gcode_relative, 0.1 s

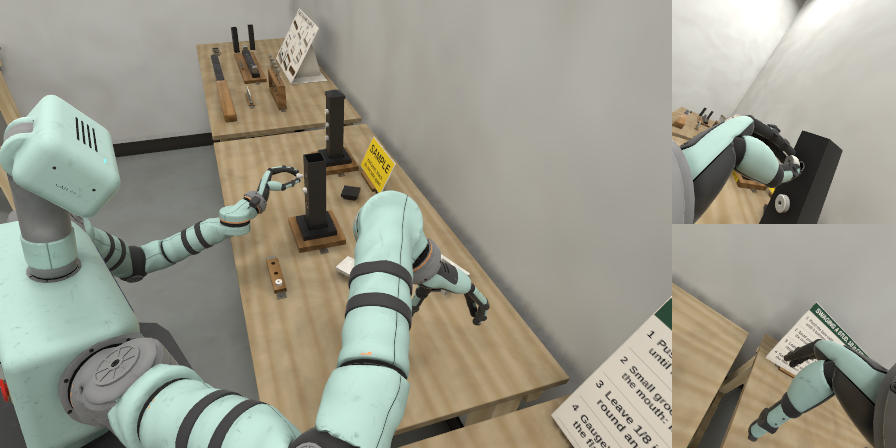R 492 -384 333, 0 0 -100, 77 -64 0, 81, tips 13 -10 103, 18 89 104, 3 90 105. L 648 236 210, 92 -38 0, -35 -84 -43, 10, tips 13 -27 104, 18 -49 105, 4 -50 105. Base. Camera 85 -630 850, 50 61 -61, 78 -63 1

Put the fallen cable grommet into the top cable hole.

T2 G91 G1 X0.9 Y-0.4 Z0.5 A-0.2 B0.0 C0.3 S0.0
T2 M100 (thumb) 1.0 2.3 1.6
